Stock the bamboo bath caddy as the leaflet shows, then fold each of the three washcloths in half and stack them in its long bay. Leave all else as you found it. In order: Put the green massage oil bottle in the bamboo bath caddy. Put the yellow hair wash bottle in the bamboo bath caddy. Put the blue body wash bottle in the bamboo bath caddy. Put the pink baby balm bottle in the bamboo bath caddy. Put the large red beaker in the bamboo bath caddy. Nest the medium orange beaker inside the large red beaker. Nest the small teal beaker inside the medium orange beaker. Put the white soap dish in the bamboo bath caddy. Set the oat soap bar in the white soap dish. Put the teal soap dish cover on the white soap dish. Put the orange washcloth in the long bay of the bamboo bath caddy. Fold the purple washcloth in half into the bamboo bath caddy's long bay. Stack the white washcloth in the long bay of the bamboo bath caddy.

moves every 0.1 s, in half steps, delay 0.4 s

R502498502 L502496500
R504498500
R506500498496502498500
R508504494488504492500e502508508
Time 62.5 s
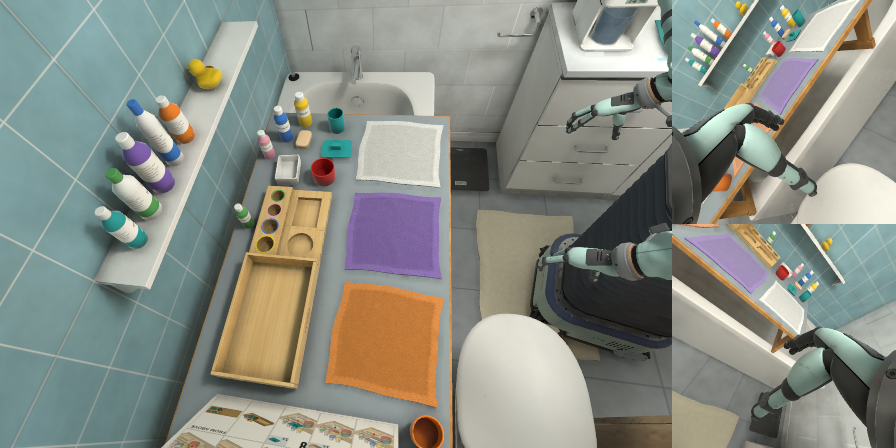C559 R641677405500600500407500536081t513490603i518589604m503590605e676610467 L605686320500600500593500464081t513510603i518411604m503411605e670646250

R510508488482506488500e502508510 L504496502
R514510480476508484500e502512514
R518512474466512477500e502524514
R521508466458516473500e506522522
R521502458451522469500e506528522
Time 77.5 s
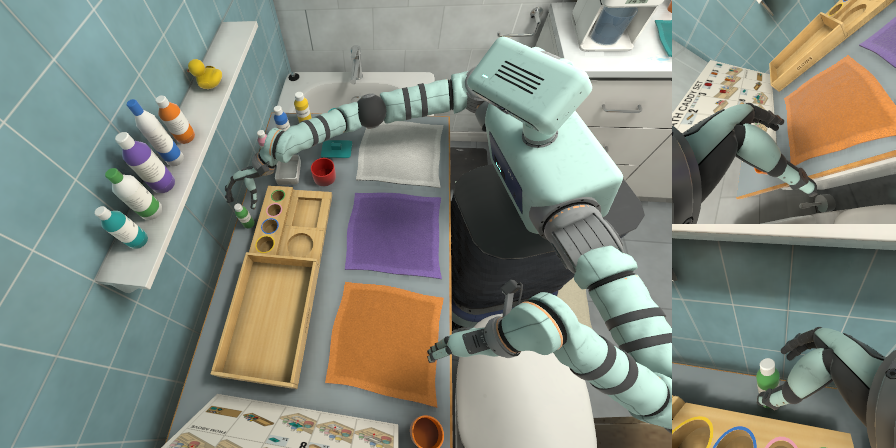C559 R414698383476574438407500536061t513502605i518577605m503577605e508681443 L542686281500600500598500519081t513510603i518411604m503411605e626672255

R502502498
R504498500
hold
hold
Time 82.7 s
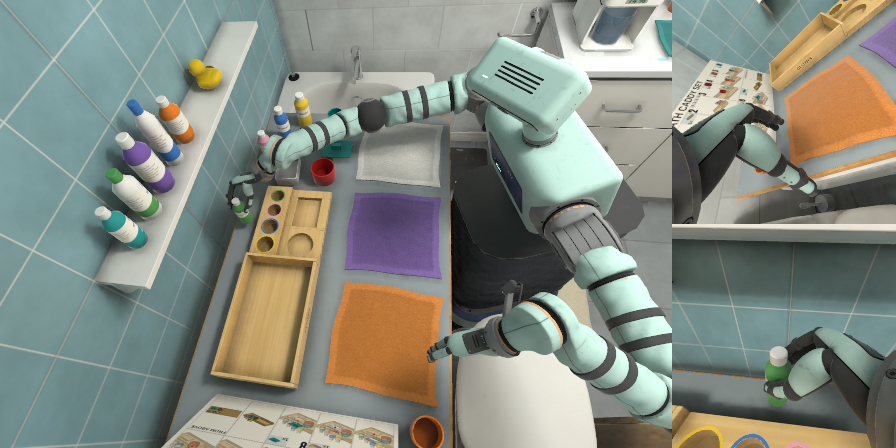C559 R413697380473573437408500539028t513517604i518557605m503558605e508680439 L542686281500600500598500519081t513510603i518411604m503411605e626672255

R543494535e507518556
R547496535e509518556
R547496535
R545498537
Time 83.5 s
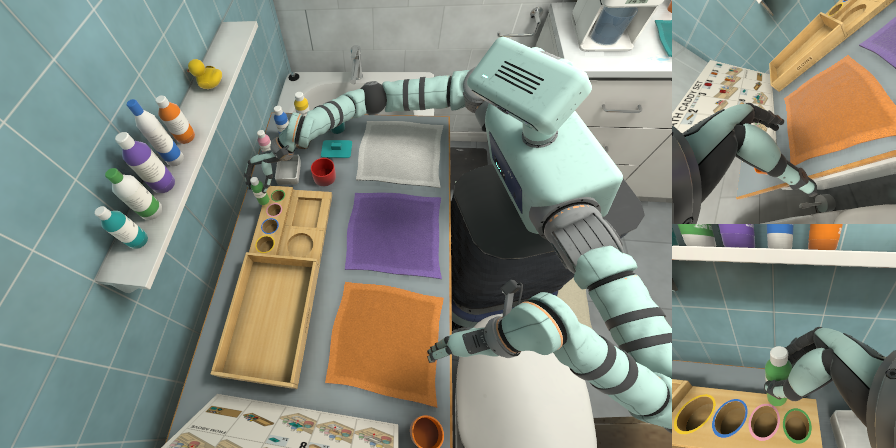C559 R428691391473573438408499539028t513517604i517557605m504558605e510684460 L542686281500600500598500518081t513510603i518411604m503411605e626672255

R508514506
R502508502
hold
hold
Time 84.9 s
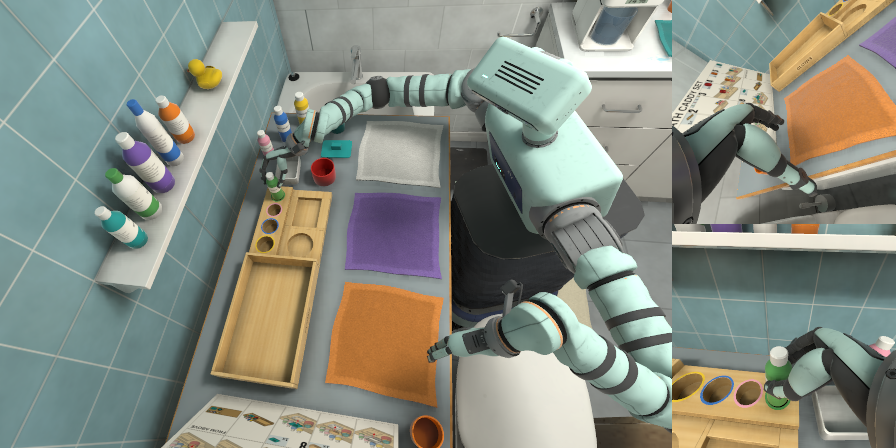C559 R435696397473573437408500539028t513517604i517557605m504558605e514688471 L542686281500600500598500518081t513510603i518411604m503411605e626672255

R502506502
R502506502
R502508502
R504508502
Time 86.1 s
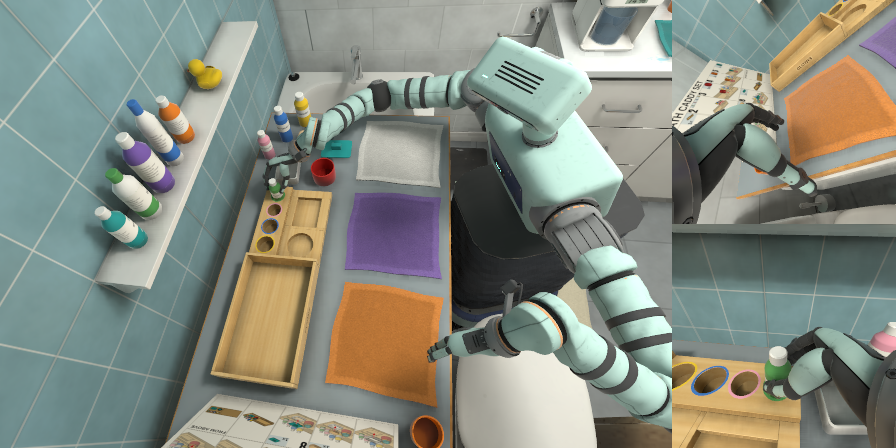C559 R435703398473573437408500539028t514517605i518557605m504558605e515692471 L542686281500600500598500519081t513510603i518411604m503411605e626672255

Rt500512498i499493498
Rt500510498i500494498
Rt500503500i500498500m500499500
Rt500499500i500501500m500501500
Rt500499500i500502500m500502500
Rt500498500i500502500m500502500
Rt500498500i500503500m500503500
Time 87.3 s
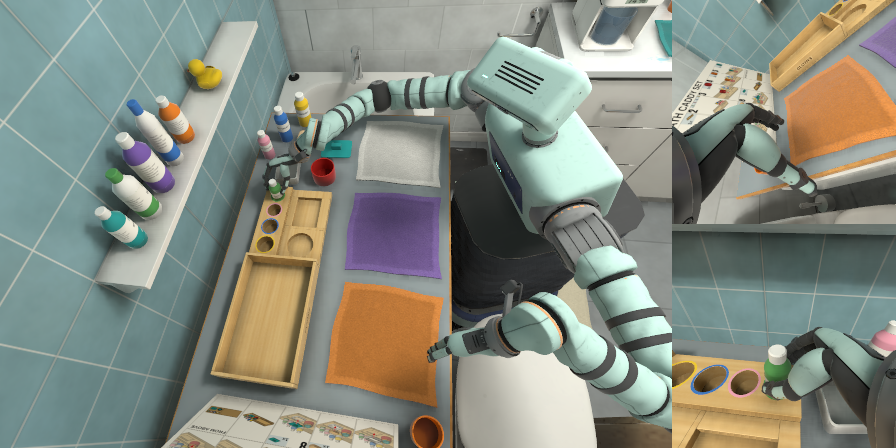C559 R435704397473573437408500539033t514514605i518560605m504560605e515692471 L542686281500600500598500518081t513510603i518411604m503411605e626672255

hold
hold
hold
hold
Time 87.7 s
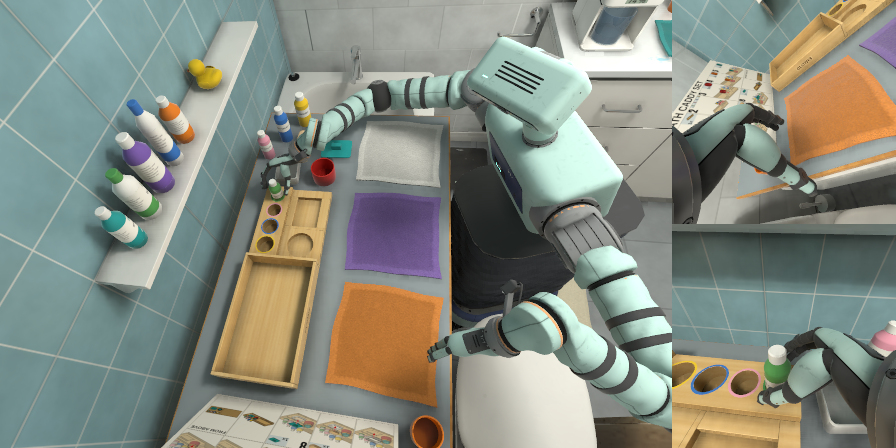C559 R435704398473573437408500539057t513504605i518573606m504573606e515692471 L542686281500600500598500518081t513510603i518411604m503411605e626672255

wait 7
R500496500
hold
hold
R502498502
hold
R502496502t500497500i500504500m500503500
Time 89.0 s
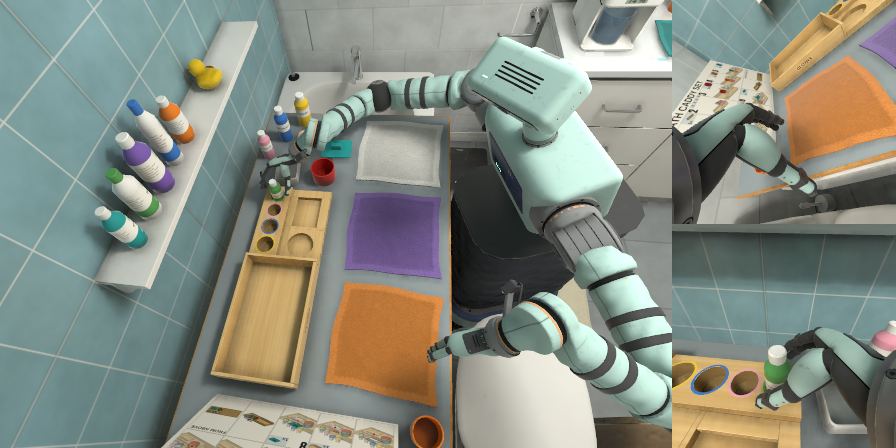C559 R435704397473573437408500539066t513500605i518578605m504579606e515692471 L542686281500600500598500519081t513510603i518411604m503411605e626672255

R504486506
R506472508
R508452512
R508436518
R510428522
R512424524e498458512
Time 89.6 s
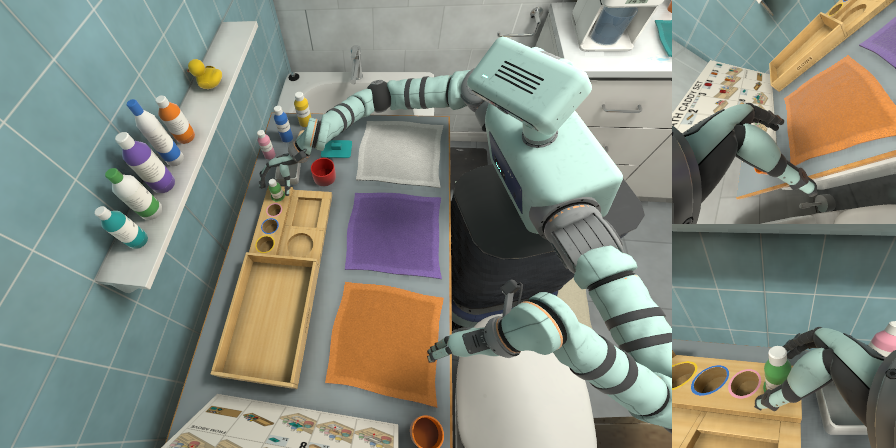C559 R435703398473573437408500539071t513498605i518581605m504581606e515692471 L542686281500600500598500518081t513510603i518411604m503411605e626672255

R511432530e500460516
R511442536
R511460548
R513474560500498500500
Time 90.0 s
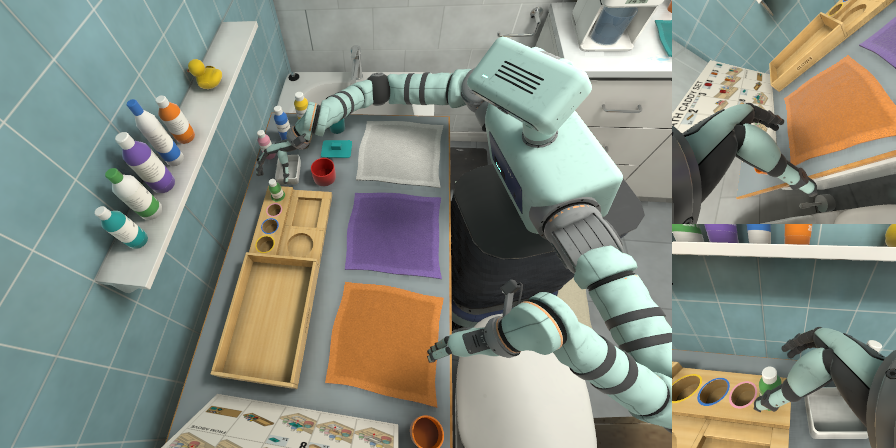C559 R437691401473573437408500539072t513497605i518582605m504581606e515686474 L542686281500600500598500518081t513510603i518411604m503411605e626672255

R515486570
R517492576500498500500
R517496578
R517496578
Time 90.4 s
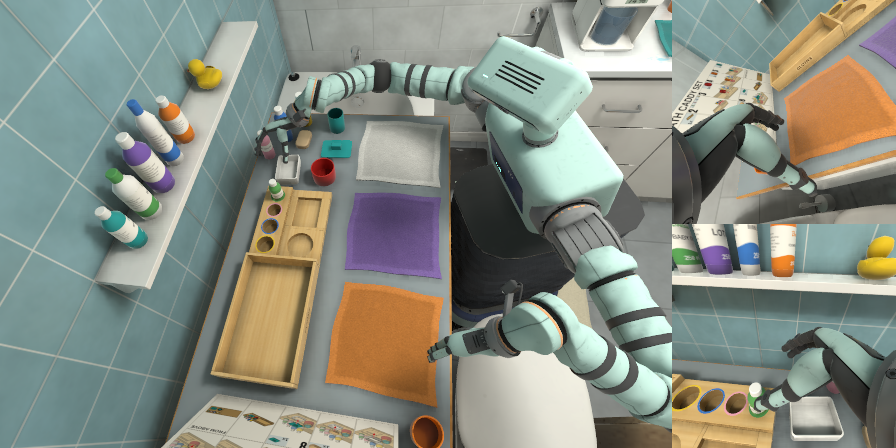C559 R439679409473573437408500539072t513497605i518582605m504581606e516679479 L542686281500600500598500518081t513510603i518411604m503411605e626672255

R515496576
R515496576502498500500
R517496576
R517494576500498498500
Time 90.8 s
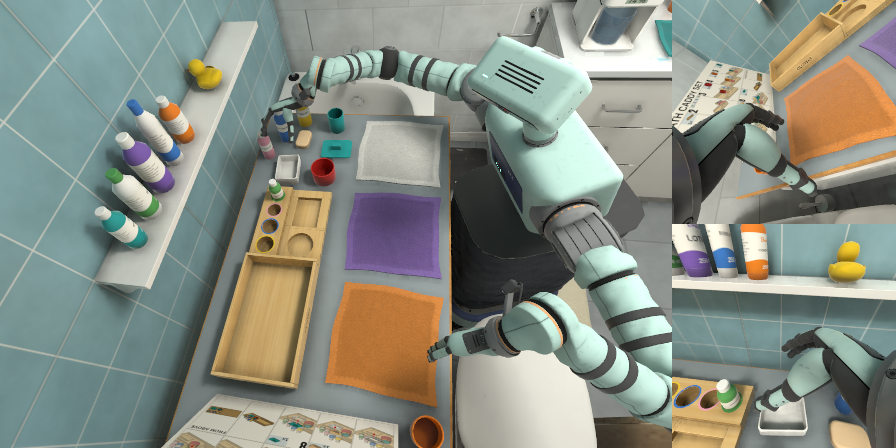C559 R442677425474573437407500538072t513497605i518582605m504581606e524677491 L542686281500600500598500518081t513510603i518411604m503411605e626672255

R517496576
R517496576
R515496578502498500500
R515496578
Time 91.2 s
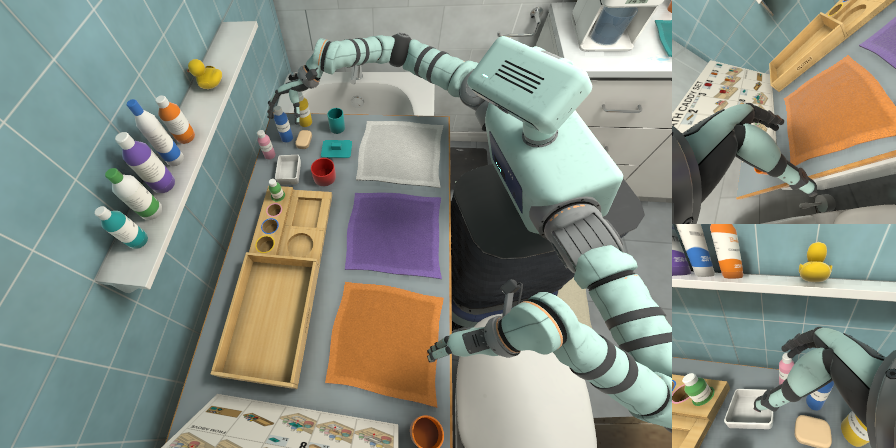C559 R445677440474574437407499537072t513497605i518582605m504581606e534675502 L542686281500600500598500518081t513510603i518411604m503411605e626672255

R517496576
R517496576
R517496576
R517498574500498500500
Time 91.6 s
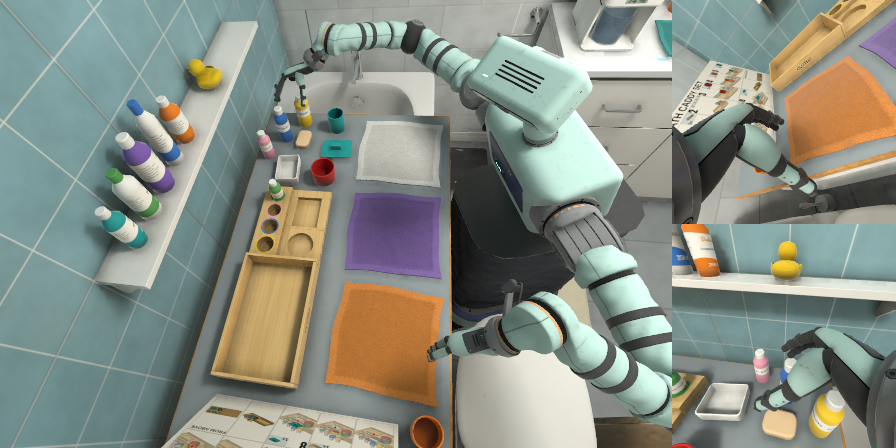C559 R449676459476574437407500536072t513497605i518582605m504581606e544671510 L542686281500600500598500518081t513510603i518411604m503411605e626672255

R515510562e518518510
R511526548
R506544526
R502554508
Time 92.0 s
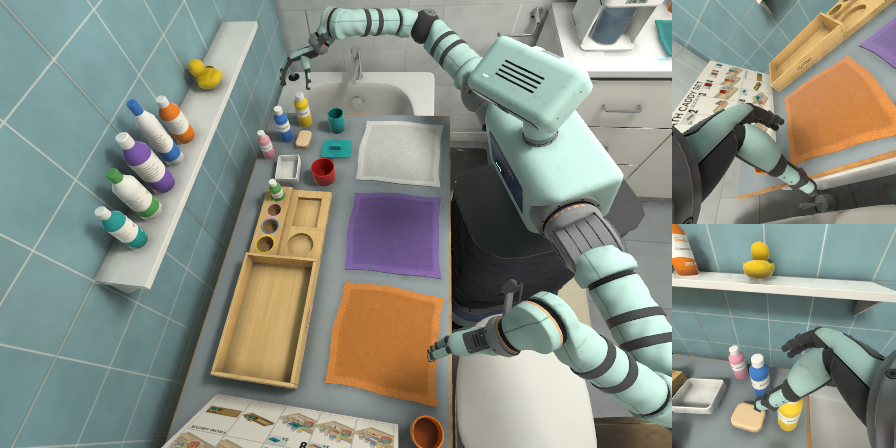C559 R452676475476574437406500535072t513497605i518582605m504581606e553667514 L542686281500600500598500518081t513510603i518411604m503411605e626672255

R502546500
R502528498
R504512498
hold
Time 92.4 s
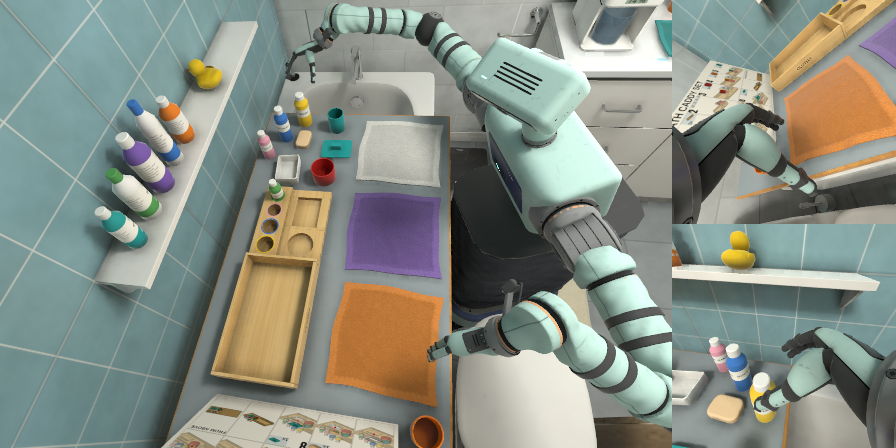C559 R454682486477574437406500535072t513497605i518582605m504581606e557672516 L542686282500600500598500519081t513510603i518411604m503411605e626672255

hold
R502498500
hold
R502500498
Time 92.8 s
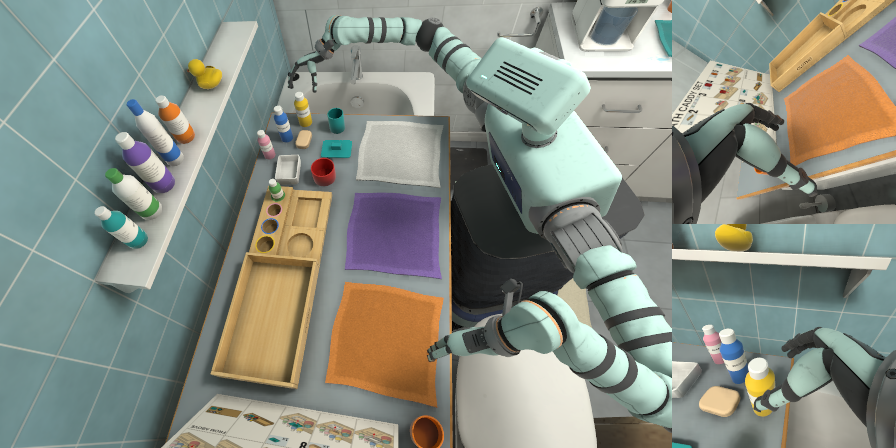C559 R454690486477574437406500535072t513497605i518582605m504581606e557676517 L542686282500600500598500518081t513510603i518411604m503411605e626672255

R500506494
R498514488
R498520486
R498524484
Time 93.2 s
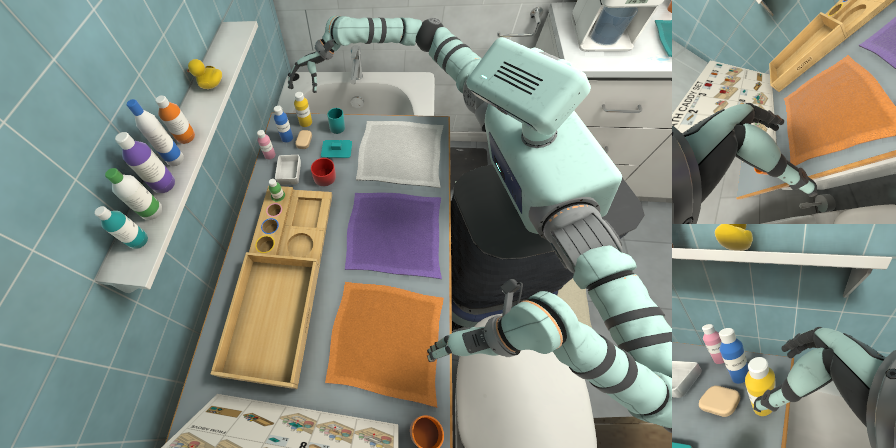C559 R453690486477574437406500535072t513497605i518582605m504581606e557676516 L542686282500600500598500518081t513510603i518411604m503411605e626672255

R496524484
R496524484
R496522484
R498516488
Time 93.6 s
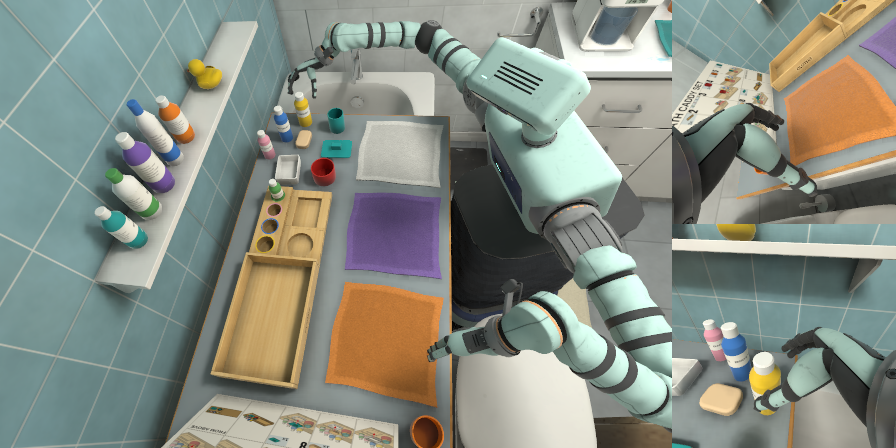C559 R453694483477574437406500535072t513497605i518582605m504581606e557678516 L542686281500600500598500518081t513510603i518411604m503411605e626672255

R500508492
hold
hold
hold
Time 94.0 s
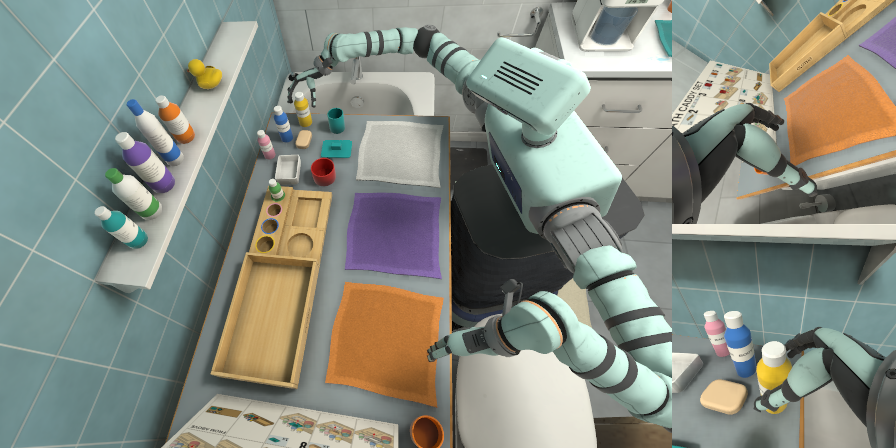C559 R451700480477574437406500535072t513497605i518582605m504581606e555681515 L542686282500600500598500518081t513510603i518411604m503411605e626672255

Rt500504500i499495500m500496500
hold
Rm500495500
Rt499503500i500496500m500495500
Rt499503500i500496500m500495500
Ri500496500m500495500
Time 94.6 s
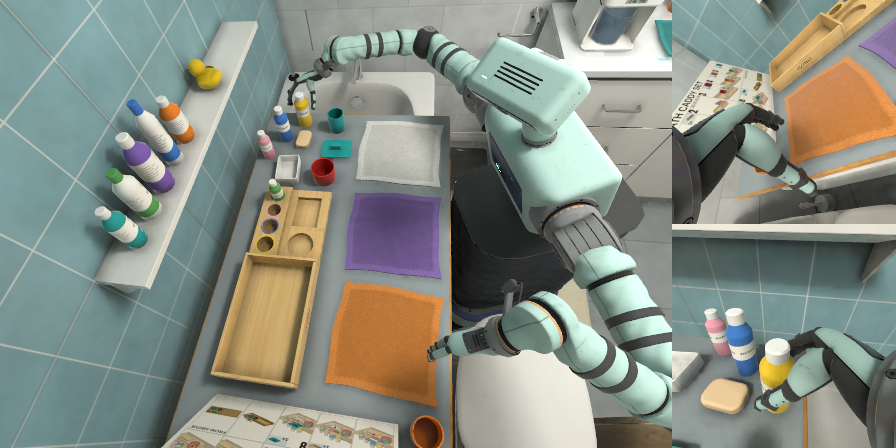C559 R451701479477574437406500535068t513499605i518580606m504580606e555681515 L542686281500600500598500519081t513510603i518411604m503411605e626672255

Rt500503500i500496500m500495500
Ri500496500m500495500
Rt500502500i500495500m500495500
Rt500503500i500495500m500495500
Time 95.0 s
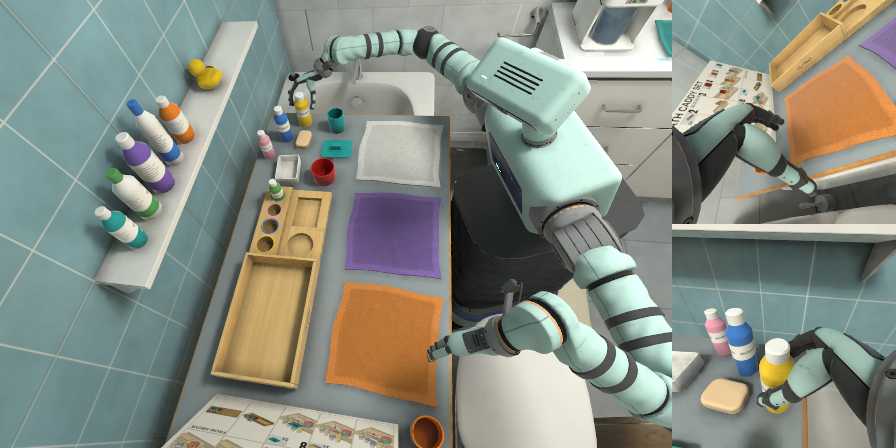C559 R451701479477574437406500535059t513502605i517575605m504574606e555681515 L542686281500600500598500518081t513510603i518411604m503411605e626672255

Ri500495500m500495500
Rt500503500i500495500m500494500
Rt500503500i500495500m500499500
Ri500495500
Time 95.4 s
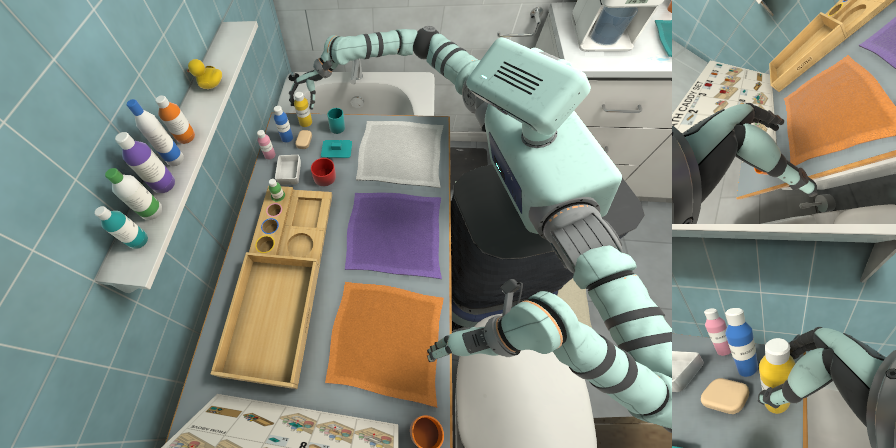C559 R451701479477574437406500535052t513505605i517570605m504568606e555681515 L542686281500600500598500518081t513510603i518411604m503411605e626672255

Rt500503500i500495500
Rt500501500i500498500m500498500
Rt501508499i500495499m500495499
Rt501514498i500491498m500493498
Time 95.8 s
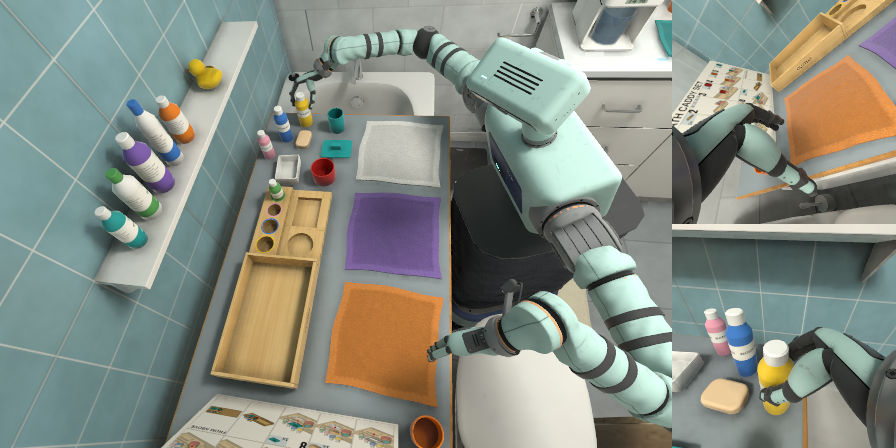C559 R451701479477574437406500535044t513508605i517564605m504564606e555681515 L542686282500600500598500518081t513510603i518411604m503411605e626672255

Rt501516498i500490498
Rt501518497i500488497m500493498
Rm500493499
Rt501517498
Ri500488498
hold
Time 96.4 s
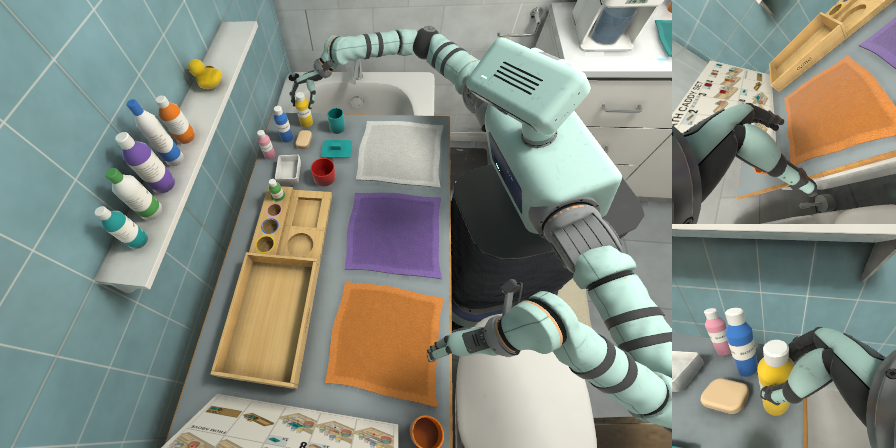C559 R451701479477574437406500535039t513510604i518562605m504562605e555681515 L542686282500600500598500518081t513510603i518411604m503411605e626672255

hold
hold
hold
hold
hold
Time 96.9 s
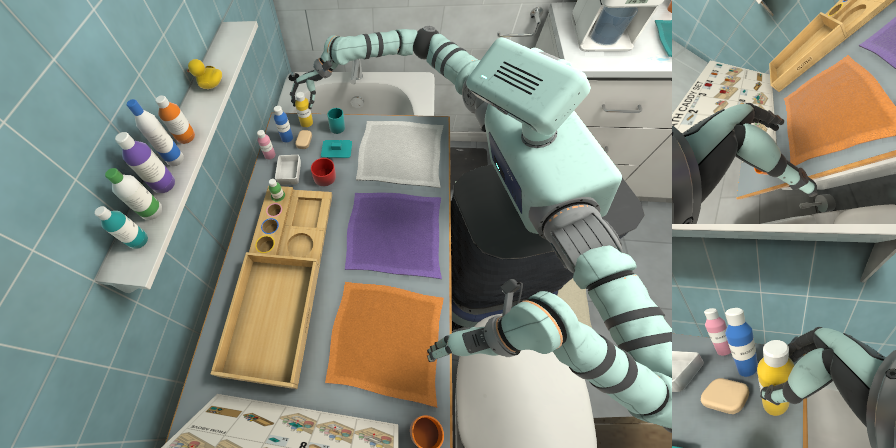C559 R451701479477574437406500535039t513509604i518561606m504561605e555681515 L542686281500600500598500518081t513510603i518411604m503411605e626672255

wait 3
R504486500
R506474498
R508454498
R510434498
R512426496t502518497i499489497
R512426496
R510424496
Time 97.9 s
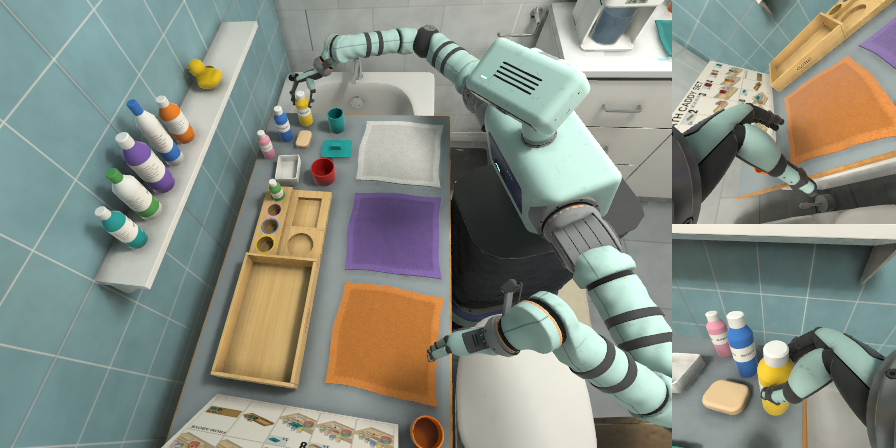C559 R451699479477574437406500535039t512509604i518561606m504561605e555680515 L542686282500600500598500518081t513510603i518411604m503411605e626672255

R510426494
R508436486
R506448474
R503466458500498500500
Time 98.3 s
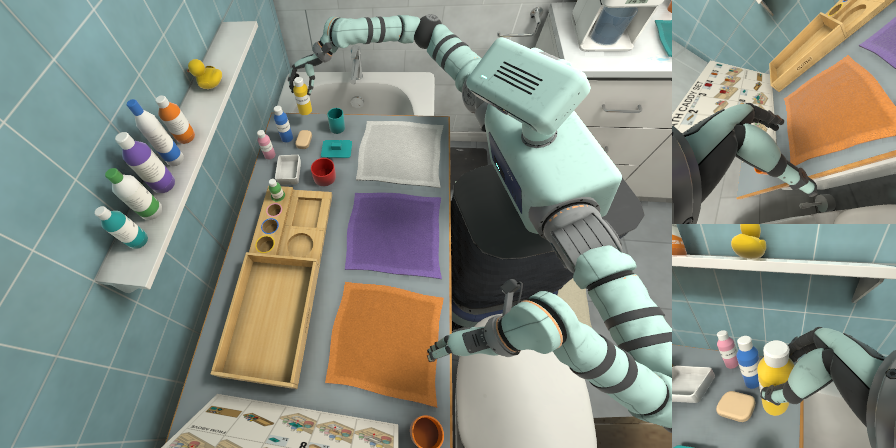C559 R453684478477574437406500535039t512509604i518561605m504561605e555671516 L542686282500600500598500519081t513510603i518411604m503411605e626672255

R497482444
R495490434500498500500
R493494432
R493496430
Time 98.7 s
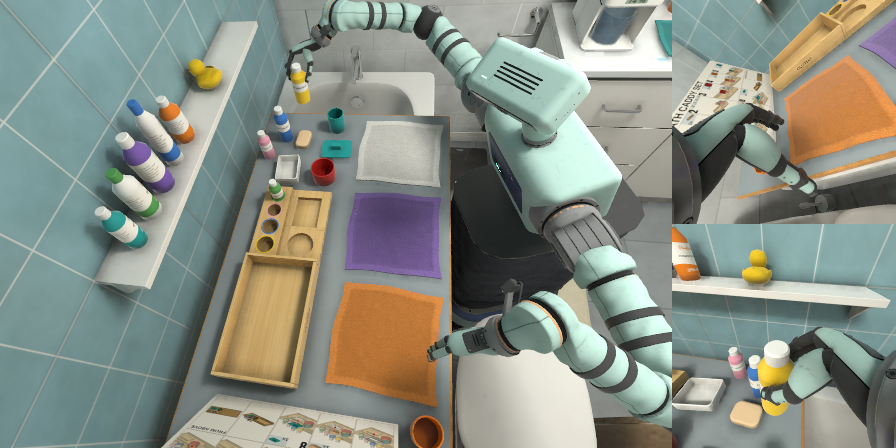C559 R454671475477574437406500535039t512509604i518561605m504561605e554664514 L542686282500600500598500519081t513510603i518411604m503411605e626672255

R493496428500498502500
R493494428
R495494428498498500500
R495496430498498500500
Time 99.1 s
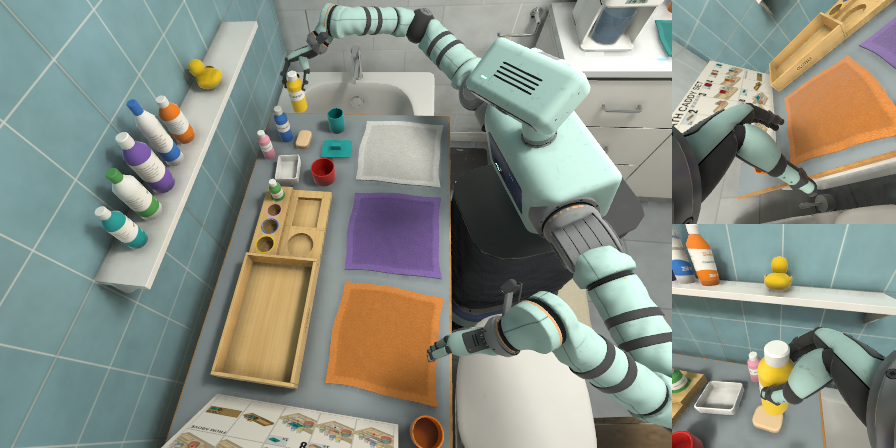C559 R452669461478574437406500534039t512509604i518561605m504561605e547665511 L542686281500600500598500519081t513510603i518411604m503411605e626672255

R493496430500498500500
R493496430500498500500
R493496430
R493496430500498502500
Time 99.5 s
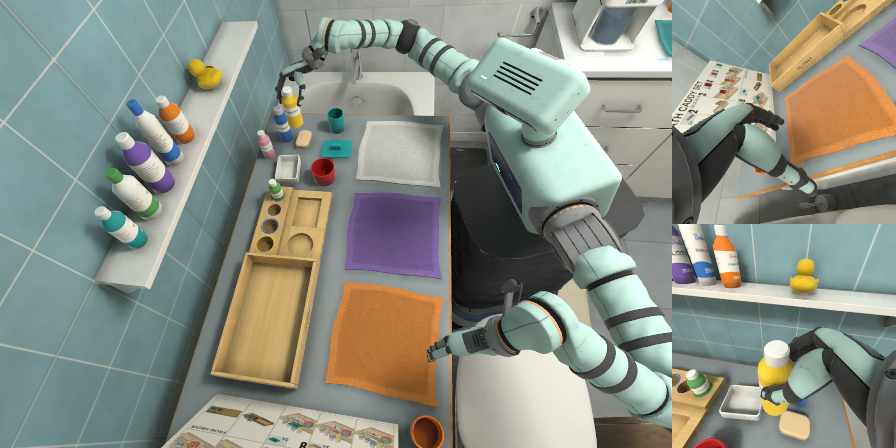C559 R450669445478574437405500533039t512509604i518561605m504561605e537669505 L542686281500600500598500519081t513510603i518411604m503411605e626672255

R493496430
R493496432498498500500
R493496430498498500500
R493496430500498500500
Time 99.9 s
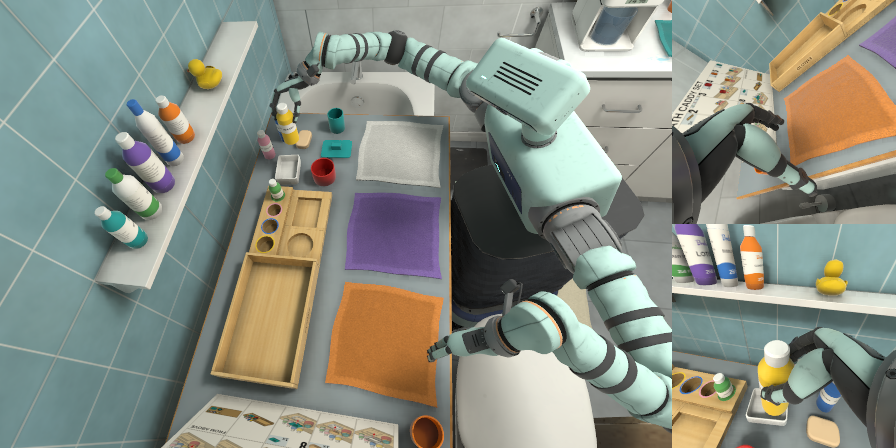C559 R448669429479574437405500531039t512509604i518561605m504561605e527671496 L542686281500600500598500519081t513510603i518411604m503411605e626672255

R493496430
R493496432
R493496432500498502500
R493496432
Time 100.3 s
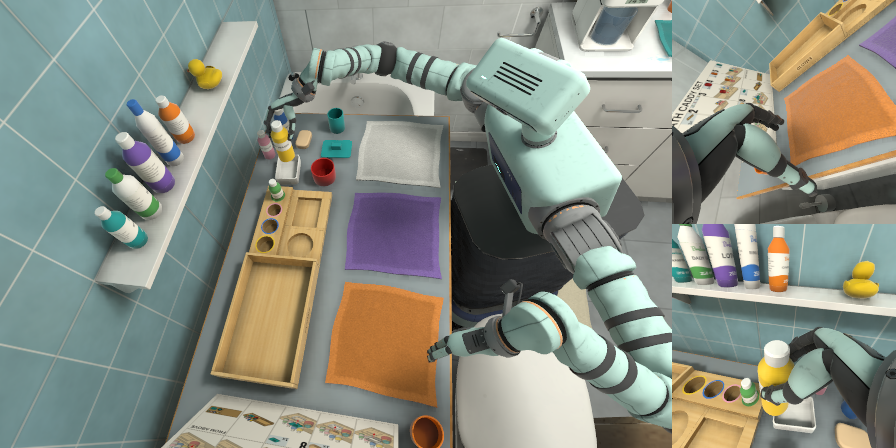C559 R446669415480574436405500530039t512509604i518561605m504561605e519672486 L542686281500600500598500519081t513510603i518411604m503411605e626672255

R491498432498498500500
R487500432
R483500434
R481502436
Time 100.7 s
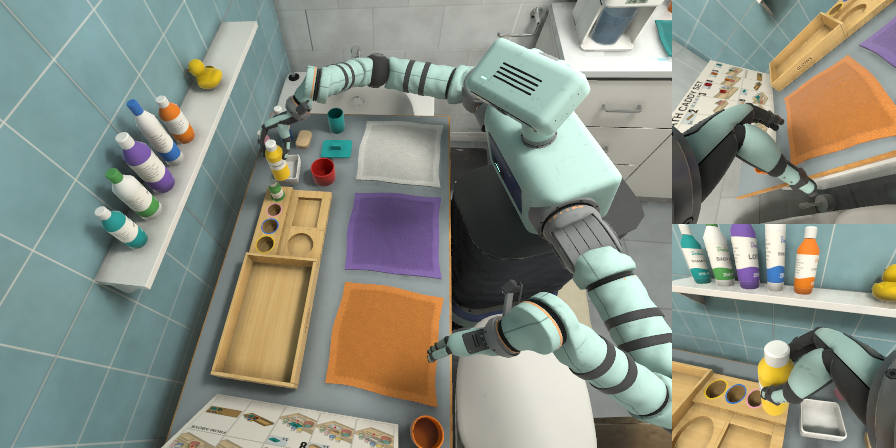C559 R443669398481575436404500529039t512509604i518561605m504561605e513671473 L542686281500600500598500519081t513510603i518411604m503411605e626672255

R479504438
R477504438
R477506438
R479510444
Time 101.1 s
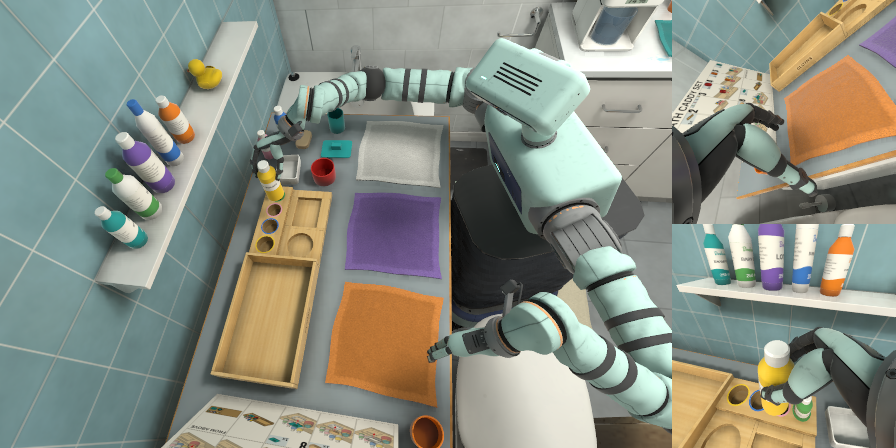C559 R440670384482574436404501528039t512509604i518561605m504561605e508671459 L542686281500600500598500519081t513510603i518411604m503411605e626672255

R481518452
R487532466
R490544478
R494554490
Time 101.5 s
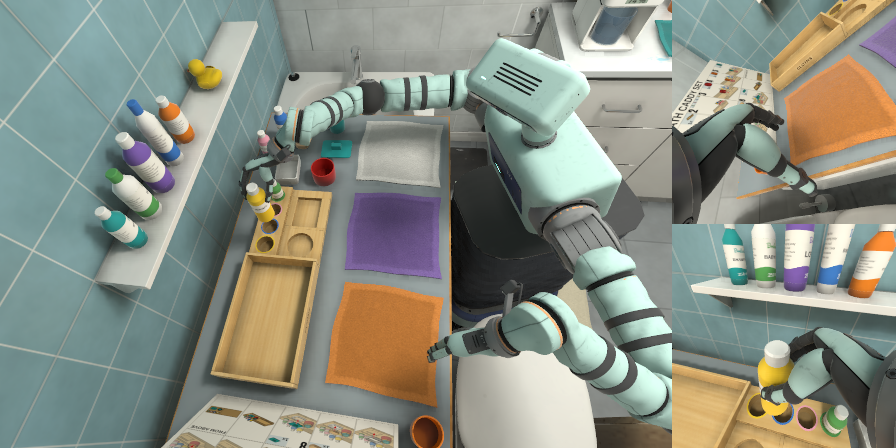C559 R434672367482574436404501528039t512509604i518561605m504561605e507669444 L542686281500600500598500519081t513510603i518411604m503411605e626672255

R496558498
R500546500
R502526502t503518498
R502508502
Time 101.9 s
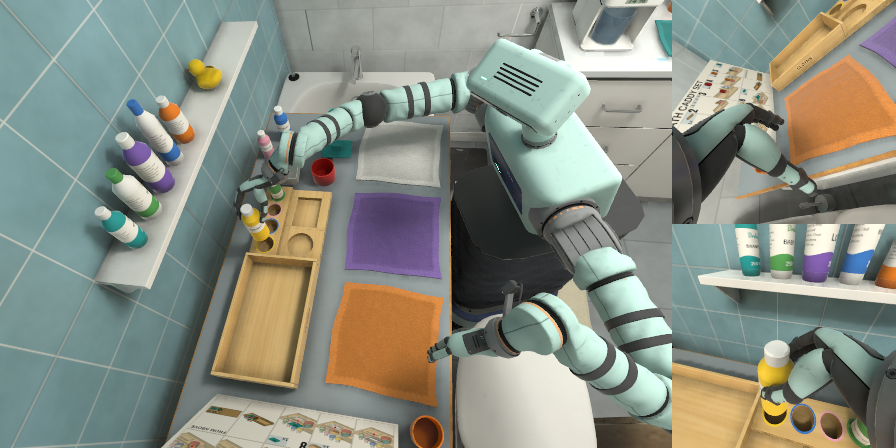C559 R430679358482574436404500528039t513509604i518561605m504561605e507671434 L542686281500600500598500519081t513510603i518411604m503411605e626672255

hold
hold
hold
hold
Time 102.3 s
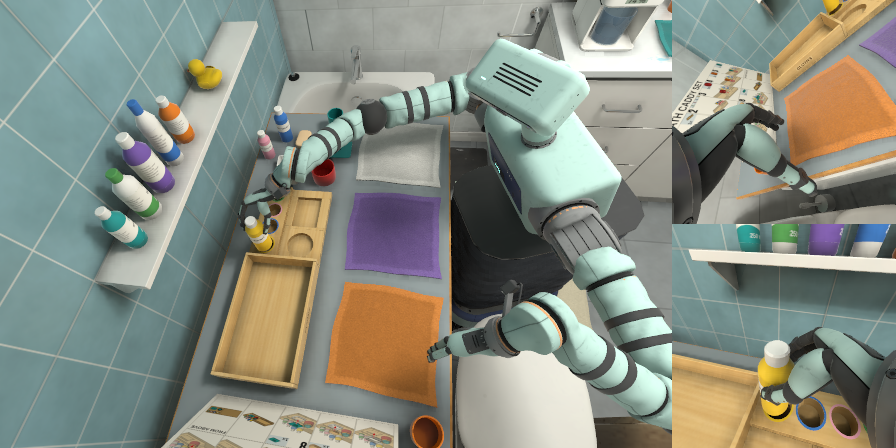C559 R429689357481574436404500528039t513509604i518561605m504561605e508677434 L542686281500600500598500518081t513510603i518411604m503411605e626672255

hold
R504494506t500518498
hold
hold
hold
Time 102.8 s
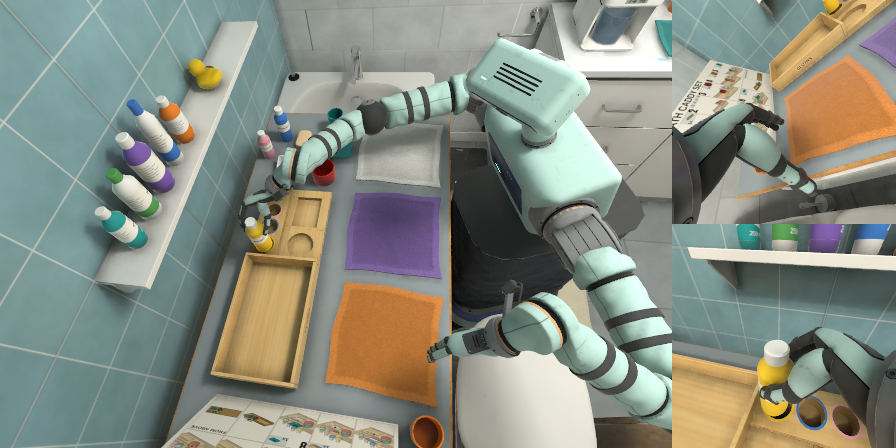C559 R429690357481574436404500528039t514509604i518561605m504561605e508677434 L542686281500600500598500519081t513510603i518411604m503411605e626672255

R504498504502500502500
hold
R504500506502500502500
R504502506502500504500
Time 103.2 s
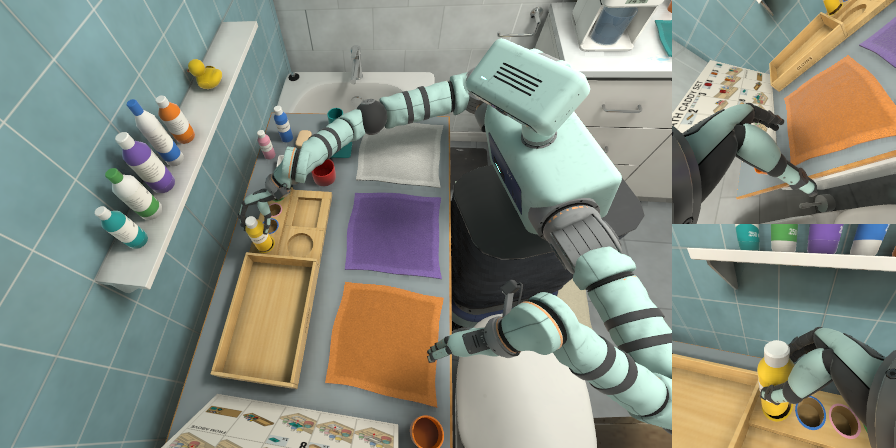C559 R429690358481574436404500528039t513509604i518561605m504561605e508677434 L542686281500600500598500518081t513510603i518411604m503411605e626672255

R504502506502500504500
R502500506502500502500
hold
hold
